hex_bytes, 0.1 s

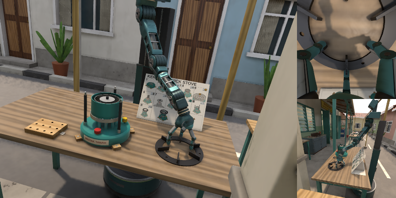R 241 577 915, 0 100 0, -73 0 68, 117, tips 0 -67 153, 58 34 153, -56 33 152. Base. Camera 595, 4 36 93, 99 -12 0

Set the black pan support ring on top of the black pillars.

8018007D88008008004FC800800800800800800800800800800800800
